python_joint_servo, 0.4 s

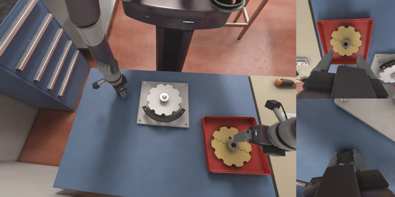R joints 0 46 43 88 0 3 -138, 388 -190 868, 0 0 -100, 68 74 0, 45. L joints 21 51 19 68 0 41 -21, 520 365 994, 0 0 -100, 0 -100 0, 76. Torso joints 857. Base. Camera 649 60 1498, -37 -15 -92, -25 97 -6
right.servo_j([0.004, 0.802, 0.742, 1.538, 0.002, 0.053, -2.403])
right.gripper.move(0.045)
left.servo_j([0.366, 0.895, 0.339, 1.192, -0.001, 0.709, -0.366])
left.gripper.move(0.076)
torso.move(0.857)
base.move(0.000, 0.000, 0.000)

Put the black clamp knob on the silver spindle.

right.servo_j([0.005, 0.696, 0.729, 1.620, -0.004, 0.091, -2.433])
right.gripper.move(0.035)
left.servo_j([0.367, 0.893, 0.339, 1.193, -0.001, 0.708, -0.367])
